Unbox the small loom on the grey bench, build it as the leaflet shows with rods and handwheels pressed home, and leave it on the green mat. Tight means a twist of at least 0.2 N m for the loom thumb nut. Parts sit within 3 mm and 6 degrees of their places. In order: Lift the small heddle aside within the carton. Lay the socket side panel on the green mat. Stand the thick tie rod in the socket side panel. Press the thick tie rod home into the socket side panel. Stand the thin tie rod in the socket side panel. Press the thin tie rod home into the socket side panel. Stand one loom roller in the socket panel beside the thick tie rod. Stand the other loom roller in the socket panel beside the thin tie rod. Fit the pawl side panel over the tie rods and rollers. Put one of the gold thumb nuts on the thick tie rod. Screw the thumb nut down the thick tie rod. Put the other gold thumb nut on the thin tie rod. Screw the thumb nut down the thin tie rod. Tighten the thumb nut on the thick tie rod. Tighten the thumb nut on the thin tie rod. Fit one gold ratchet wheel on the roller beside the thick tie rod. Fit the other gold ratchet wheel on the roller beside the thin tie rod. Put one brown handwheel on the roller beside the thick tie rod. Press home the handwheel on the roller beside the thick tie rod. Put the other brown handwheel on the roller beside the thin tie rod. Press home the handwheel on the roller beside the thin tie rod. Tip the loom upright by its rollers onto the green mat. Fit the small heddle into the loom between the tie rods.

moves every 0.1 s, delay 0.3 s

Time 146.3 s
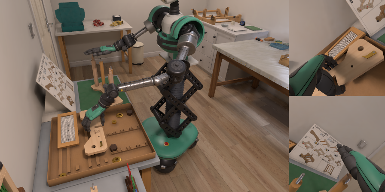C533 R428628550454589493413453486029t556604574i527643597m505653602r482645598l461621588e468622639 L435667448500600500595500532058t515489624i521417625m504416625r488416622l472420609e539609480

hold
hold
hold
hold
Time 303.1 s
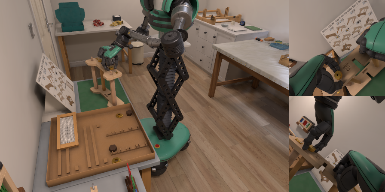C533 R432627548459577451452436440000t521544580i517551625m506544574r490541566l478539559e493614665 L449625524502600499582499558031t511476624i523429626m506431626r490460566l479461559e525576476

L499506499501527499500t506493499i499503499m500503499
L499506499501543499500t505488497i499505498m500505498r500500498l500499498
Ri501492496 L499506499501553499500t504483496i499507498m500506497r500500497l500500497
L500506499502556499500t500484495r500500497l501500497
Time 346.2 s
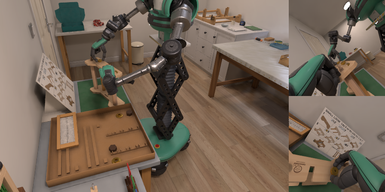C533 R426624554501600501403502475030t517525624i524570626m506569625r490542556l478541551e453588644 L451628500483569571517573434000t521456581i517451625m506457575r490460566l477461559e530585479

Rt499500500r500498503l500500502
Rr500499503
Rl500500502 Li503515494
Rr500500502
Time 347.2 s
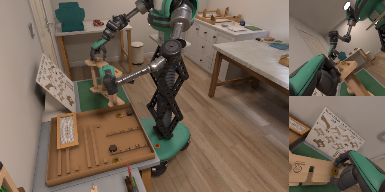C533 R426624555501600501403502476034t515522624i524571626m506571625r490540566l478539559e453588645 L451628500483569571517573434000t521456581i517453624m506457575r490460566l477461559e530585479

hold
R500500498500492499500 Li503514494
R500501498500484499500e496494514
R499501499499480499500
R499501500499480500500
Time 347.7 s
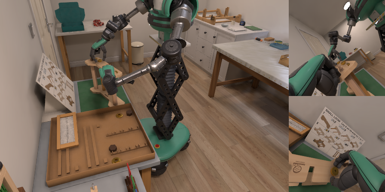C533 R426624555502600501403502475034t515522624i524571626m506571625r490540566l479539560e453588645 L451628500483569571517573434000t521456581i517452625m506457575r490460566l477461559e530585479

R499500500499480500500
R499500499500481499500
R498500499500481499500
R498501499499481499500 Li504515493
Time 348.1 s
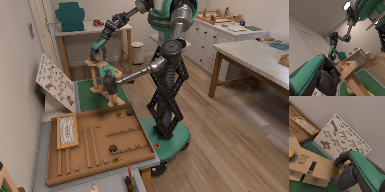C533 R427624555502600501414502450034t515522624i524571626m506571625r490540566l479539560e452586652 L451628500483569571517573434000t521456581i517451625m506457575r490460566l477461559e530585479

R498501499499481500500
R499501499500481500500 Li504516493
R499500499500481500500 Li504516492
R499501499499481499500 Li504517492
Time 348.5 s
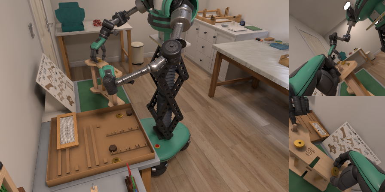C533 R426625555502600501430502428034t515522624i524571626m506571625r490540566l479539560e451584657 L451628500483569571517573434000t521456581i517451625m506457575r490460566l477461559e530585479

R498500499499481499500
R498500499500481499500
R498500499500480500500e496491501 Li504516493
R499501499500480500500
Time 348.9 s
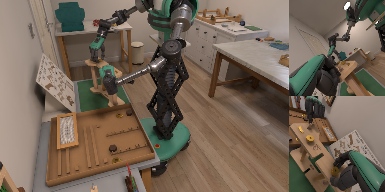C533 R426625555502600501452501412034t515522624i524571626m506571625r490540566l479539560e451581659 L451628500483569571517573434000t521456581i517451625m506457575r490460566l477461559e530585479

R499501499499481500500 Li504517492
R499501499500481499500
R499501499500481499500
R499500498500480499500 Li504517492
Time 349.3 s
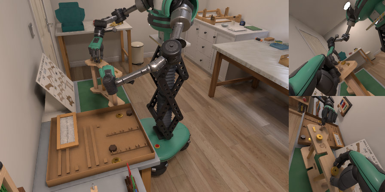C533 R426624555502600501478501402034t515522624i524571626m506571625r490540566l479539560e449579659 L451628500483569571517573434000t521456581i517451625m506457575r490460566l477461559e530585479

R499501498499480500500 Li505517492
R498500498499481500500
R498501499500481500500 Li505518492
R498500499500482500500
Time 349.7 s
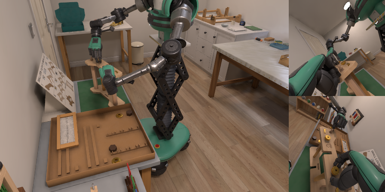C533 R426624555502600501505501400034t515522624i524571626m506571625r490540566l479539560e448578656 L451628500483569571517573434000t521456581i517452624m506457575r490460566l477461559e530585479

R499501499500488499500 Li504516493
hold
hold
hold
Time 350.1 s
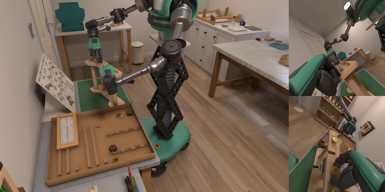C533 R426624555502600500530500405034t515522624i524571626m506571625r490540566l479539560e448578652 L451627500483569571517573434000t521456581i517453624m506457575r490460566l477461559e530585479

R498501498501500501500t500505500i500493500m500494500
R498501497501501501500t500511500m500489500 Li503514494
Ri500493499m500495500
R499501498501502500500t500504500i500498499m500497500
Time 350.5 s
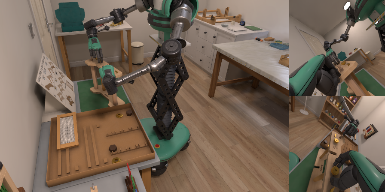C533 R426625555502600501532500405031t515524624i524570626m506570625r490540566l479539560e448578652 L451627500483569571517573434000t521456581i517453624m506457575r490460566l477461559e530585479

R499501499500507500500t501511496i499492498m500494497r500500499l500500499 Li503514494
R499501499500514500500t503523491i498486496m499487494r500500497l500500497
R499500499500519500500t504533485i497481494m499483492
R500500498500520500500t505532486m499485493r500500497l501500497e500497512 Li503513494
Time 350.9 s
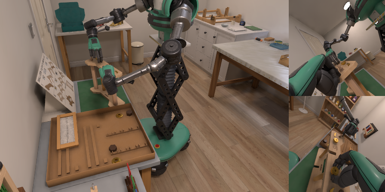C533 R426625554501600501528501404021t515529625i524565625m506564626r490540566l479539559e448578652 L451627500483569571517573434000t521456581i517453624m506457575r490460566l477461559e530585479

R500500498500520501500t506532486i496481493m499485493r500500497
R499500498501519501500r500500497l501501498 Li503514494
R499500498501519500500r500500497l500500498 Li503514494
R499500497500520500500 L501511500
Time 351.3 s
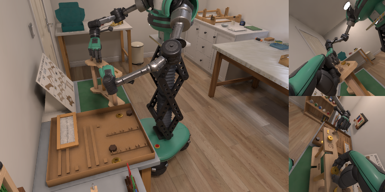C533 R426625554501600501501501400017t513531624i524564626m505562625r490540562l479540556e448577657 L451627500483569571517573434000t521456581i517454624m506457575r490460566l477461559e530585479

R499500498500520500500m501487494r500501497l500500498 Li503512495
R499500498500520500500 Li502512495
R499500498501519500500 Li502511495
R500500498501519500500r499501499l500501499
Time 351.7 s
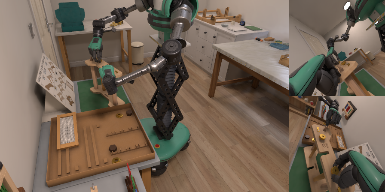C533 R426625554501600501474501403017t514531624i523564626m505561624r491540559l479540553e449578659 L451627500483569571517573433000t521457581i517454624m506457575r490460566l477461559e530585479

R500500498501519501500
R499500498500519501500
R499500498500512500500r500501499l500501499
hold
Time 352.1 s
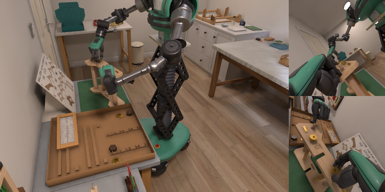C533 R426625554501600501449502414017t514531624i524564626m506561625r490541557l479541552e450580658 L451627500483569571517573434000t521457581i522454624m506457575r490460566l477461559e530585479

R499500498501501500500
hold
hold
R500500499500507500500
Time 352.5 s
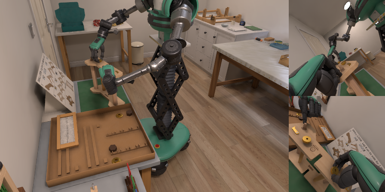C533 R426625554501600501440502420017t514531624i524564626m506561625r490542556l478542551e450581657 L451627500483569571517573434000t521457581i522454624m506457575r490460566l477461559e530585479

R501500499500514499500
R501500498500518499500 Li497509495
R499500498501518500500
R499499497501518501500e500502488 Li499509496
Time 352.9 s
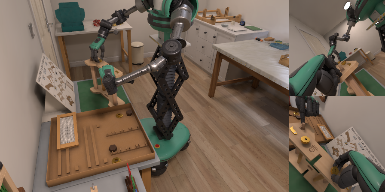C533 R426625554502600501433502426017t514531624i524564626m506561625r490542556l478542551e451582656 L451627500483569571517573434000t521457581i522454624m506457575r490460566l477461559e530585479

R500499497501519500500 Li501510495
R500499497500519500500t507531487m500488495r500501499 Li502512494
R500500498500519500500 Li501511495
R500500498500518500500 Li502512495
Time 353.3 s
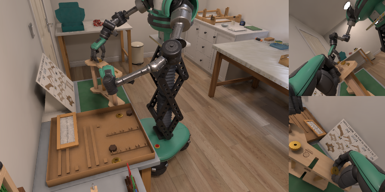C533 R426625554502600501416502445017t514531624i524564626m506561625r490542556l478542551e451584652 L451628500483569571517573433000t521456581i517451625m506457575r490460566l477461559e530585479

R500500497501518500500t506530487i498482493
R500499497501519500500t506529488i498482494 L500511501
R500499497501518500500i497483494
R500499497500511500500t507528489m499488495 Li502513495
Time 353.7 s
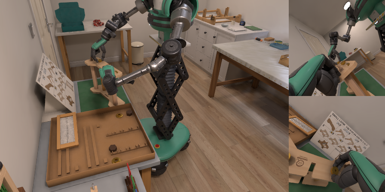C533 R426625555502600501405502469017t514531624i524564626m506562625r490543555l478542551e452586647 L451628500483569571517573433000t521456581i517451625m506457575r490460566l477461559e530585479

R500499497500504500500t507527489
hold
Ri497484494m500489495 Li503514494
Ri497483494
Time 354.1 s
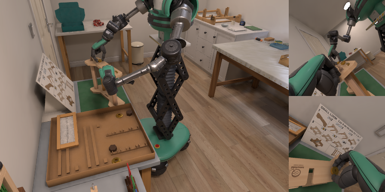C533 R426625554502600501401502485017t514531624i524564626m505562625r490543555l478542551e453587642 L451628500483569571517573434000t521456581i517451625m506457575r490460566l477461559e530585479

R499500497500494499500t507528489e496495504 L501511501i503514494
R499499496500490499500t505522492i498486495m500491496 L501511501
R499499497500491500500t501508498i499495499m500497499
Rt499500500i500501500m500501500
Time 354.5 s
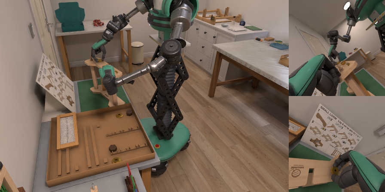C533 R426625554502600501401502483017t514531624i524564626m505561625r490543555l478542551e452587643 L451628500483569571517573433000t521456581i517452625m506457575r490460566l477461559e530585479

Rt499499500i500501500m500502500
Rt499499500i500501500m500502500 Li503515494
Rt500498500i500502500m500502500
Rt500495500i500505500m500505500r500499501l500499501 Li503515494
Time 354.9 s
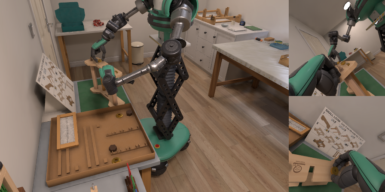C533 R426624554501600501403502476021t514529624i524566626m505564625r490543555l478542551e452586644 L451628500483569571517573433000t521456581i517452625m506457575r490460566l477461559e530585479

R499501498t501494499i500505499m501507499r500499502 Li502513495
Rt501496500i500503499m501507499r500500505l501498505
Rm501503500r500499504l500499503 L501511500
Rm501500500r500498507l501499505
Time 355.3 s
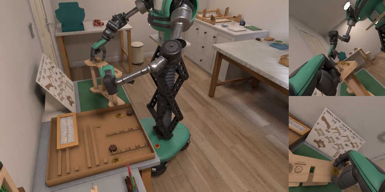C533 R427624554502600501403502475031t514524624i524571626m505569625r490542557l478541552e452586644 L451628500483569571517573434000t521456581i519452625m506457575r490460566l477461559e530585479

Rr500499505l500499504 Li496512495
Rm500499500r500500504l501499504 Li496513494
Li496512495
Li499513494
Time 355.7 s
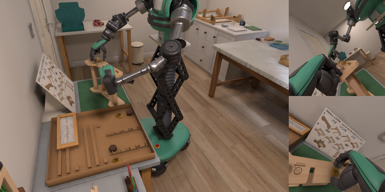C533 R426624554502600501403502475035t515522624i524572625m506572625r490540564l479539557e452586644 L451627500483569571517573434000t521456581i524452625m506457575r490460566l477461559e530585479

L501510501
hold
R498500499500499499500 Li503515494
R498501500500493499500
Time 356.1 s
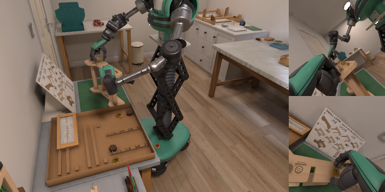C533 R427624554502600501403502475034t515522624i524572625m506571625r490541566l479539559e452586644 L451628500483569571517573434000t521456581i517451625m506457575r490460566l477461559e530585479

R498501500500486499500
R499501500500481500500 Li503515494
R499501500499480500500
R499501500499481500500 L500511500
R499501499499481499500
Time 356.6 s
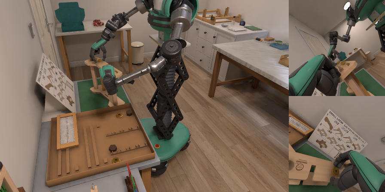C533 R426624554502600501407503463034t515522624i524572625m506571625r490541566l479539559e451585648 L451628500483569571517573434000t521456581i517452625m506457575r490460566l477461559e530585479

R498500499500481499500 L501511500
R498500499500481499500
R498500499499481500500
R498501499499481500500
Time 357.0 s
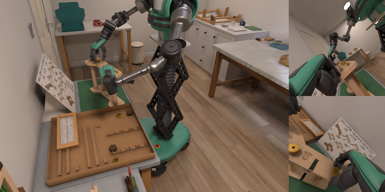C533 R426625554502600501421502439034t515522624i524572625m506571625r490541566l479539559e451583654 L451628500483569571517573434000t521456581i517452625m506457575r490460566l477461559e530585479

R498501499499480500500e497491508
R499501499500480499500
R499501499500481499500
R499501499500481499500
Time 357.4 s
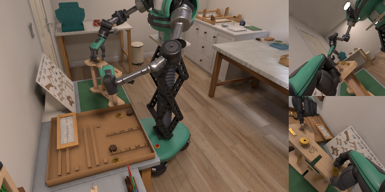C533 R426625554502600501440502420034t515522624i524572625m506571625r490541566l479539559e450581658 L451628500483569571517573434000t521456581i517452625m506457575r490460566l477461559e530585479

R498500499499481500500
R498500499499481500500
R498501499500481499500
R499501498500480499500
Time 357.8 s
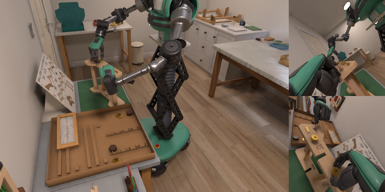C533 R426625554502600501464502407034t515522624i524572625m506571625r490541566l479539559e449578659 L451628500483569571517573434000t521456581i517452625m506457575r490460566l477461559e530585479

R499501498500480500500
R499501499500481500500
R498500499500481500500 Li504515493
R498500499499480499500
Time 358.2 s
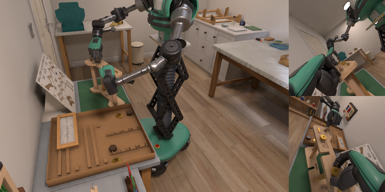C533 R426625554502600501491501400034t515522624i524572625m506571625r490541566l479539559e448577658 L451628500483569571517573434000t521456581i517452625m506457575r490460566l477461559e530585479

R498500499499480499500
R499501499500482500500 Li504516493
R499501498500489500500 Li504515493
R499500498500495500500
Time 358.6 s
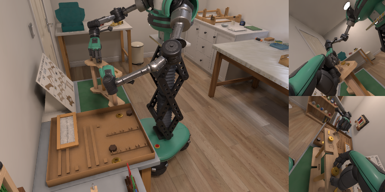C533 R426624554502600500518500402034t515522624i524572625m506571625r490541566l479539559e448577654 L451628500483569571517573434000t521456581i517451625m506457575r490460566l477461559e530585479

Li504517493
Li503515494
R498501499 Li504517493
R497501499501500500500
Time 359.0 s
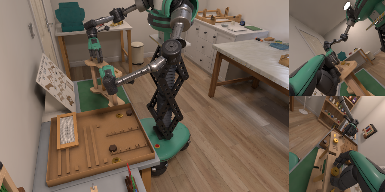C533 R426624554502600500532500405034t515522624i524572625m506571625r490541566l479539559e447577652 L451628500483569571517573434000t521456581i517451625m506457575r490460566l477461559e530585479

R497501499502499499500t500502500i500498500m500498500
Rt500508500i500492500m500492500
R498501499501499500500t500508500i500491500 Li504515494
Rt501508498i499497499m500497499l500500499
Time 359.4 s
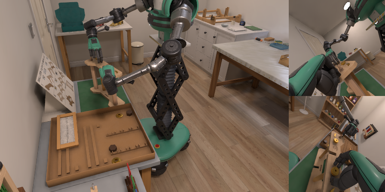C533 R426624554502600501532500405034t515522624i524572625m506571625r490541566l479539559e447577651 L451628500483569571517573434000t521456581i517452624m506457575r490460566l477461559e530585479

Rt502518494i498493498m500494497r500500497l500500498 Li503514494
Rt503529488i498487495m499488494l501500497
Rt503529488i498485495m499486494r500500497
Rt503526490i498484495m500487495r500500497l501501497 Li504515493
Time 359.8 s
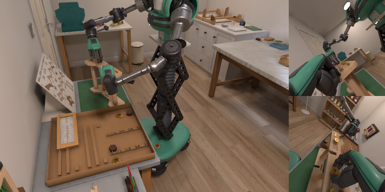C533 R425625554502600502533501406021t515529624i524566625m506565625r490541565l479539559e447577650 L451628500483569571517573434000t521456581i517452624m506457575r490460566l477461559e530585479

R499500498500501499500t502519494i498488497m500492498
R500500498500507500500r500500497l500500498
R500500498500515500500t502520493m500492497r500500497l500500498e500497511
R500501499501519500500l500500498 Li504517492
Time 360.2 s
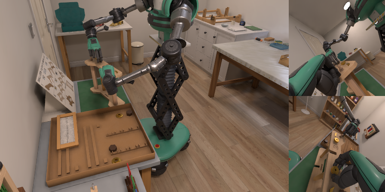C533 R425625554502600502533501406018t515532623i524566625m506563624r490541561l479539555e447577650 L451628500483569571517573434000t521456581i517451625m506457575r490460566l477461559e530585479

R499500499501520500500t504521493r499501498l500501498 Li504516493
R499500498501519501500
R499500498500519501500 Li504516493
R499501498500519500500t506523492m500491496r500501499l500501499
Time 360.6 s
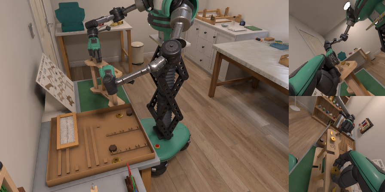C533 R425625554503600502513502401018t513531623i524565625m506563625r491540558l479540553e447576655 L451628500483569571517573434000t521456581i517452624m506457575r490460566l477461559e530585479

R499500498501520500500t506521493m500492497
R500500498501520500500r500501499l500501499
R499500498501520501500t505524491i498488496m499490496r500501499
R499500498501520501500t506528489i498486495m499489495
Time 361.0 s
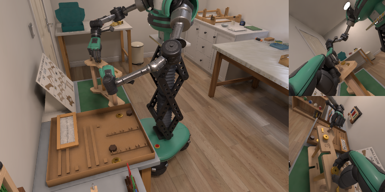C533 R425625554503600502487502401018t513531624i524565625m506563624r490542557l478541551e448576658 L451628500483569571517573434000t521456581i517452625m506457575r490460566l477461559e530585479

R499500498501519501500t506531487i497485495m499487494
R500500498500519500500
R499500498500518500500t507530487m500488495e500502497
R499500498500512500500i498484494
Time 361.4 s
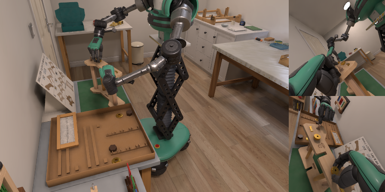C533 R425625554502600502460503409018t514531624i524565625m505563624r490543556l478542551e449577658 L451628500483569571517573434000t521456581i517452625m506457575r490460566l477461559e530585479

R499500498501505500500
hold
hold
R500500497500507500500
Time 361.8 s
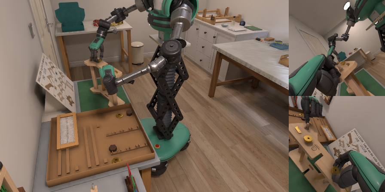C533 R426625554503600501442503419017t514532624i524565625m505563624r490543556l478542551e449578658 L451628500483569571517573433000t521456581i517452625m506457575r490460566l477461559e530585479

R500500497500514500500
R500500496500518501500
R500500497501519501500
R500500497501519500500
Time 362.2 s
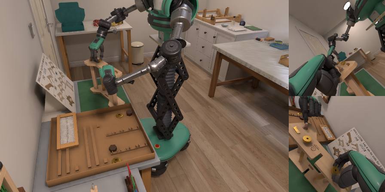C533 R426625554503600502437503422017t513532624i524565625m505563624r490543556l478542551e449579656 L451628500483569571517573433000t521456581i517453624m506457575r490460566l477461559e530585479

R500500497501519500500
R499500497501519500500
R500500497501519500500 Li504515493
R499500497501519501500e500502485
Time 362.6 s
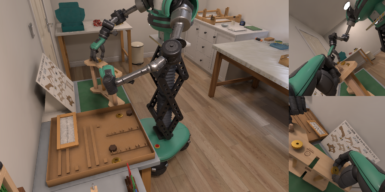C533 R426624554503600502419503441017t513532623i524565625m505563624r490543556l478542551e449581652 L451627500483569571517573433000t521456581i517453624m506457575r490460566l477461559e530585479

R499500498501519501500
R499500498501519500500t509530487m500488494 Li503514493
R499500498501518500500
R499500497500512500500 Li504515493
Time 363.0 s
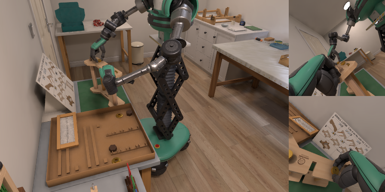C533 R426624554502600502407503464017t512532623i524565625m505563624r490543556l478542551e450583646 L451627500483569571517573433000t521456581i517453624m506457575r490460566l477461559e530585479

Li503514494
Rt512529487i497484494m500487494
R499500498501500500500
R499500498501499500500 Li504516493
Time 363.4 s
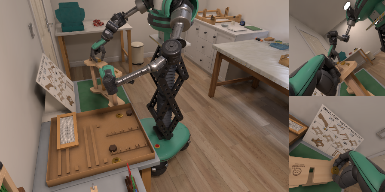C533 R426625554503600501401503483017t511532623i524565625m505564624r490543556l478542551e451584642 L451628500483569571517573434000t521456581i517452624m506457575r490460566l477461559e530585479

R499500498500494500500
R499500498500490500500t510523492i498488496m500490496
R499500498500492500500t503508498i499496499m500497499
R499500498t499500500i499500500m500501500
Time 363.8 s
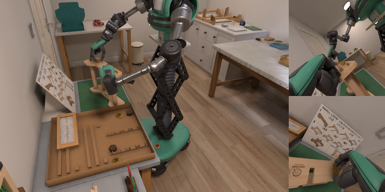C533 R426625554502600502402503480017t511532623i524565625m505563624r490543556l478542551e450584643 L451628500483569571517573434000t521456581i517452625m506457575r490460566l477461559e530585479

Rt499499500i500501500m500501500
Rt499499500i500501500m500502500
Rt500498500i500502500m500502500
Rt501493500i500505500m500505500r500499501l500499501
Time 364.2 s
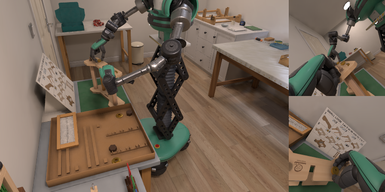C533 R426624554502600502404502473021t511530624i524567625m505565625r490543556l478542551e450584645 L451628500483569571517573433000t521456581i517452624m506457575r490460566l477461559e530585479

Rt503492500i500505500m501506500r500497503
Rt503495500i500502500m501505500r500498506l500499504
Rm501501500
Rr500500503l501499506
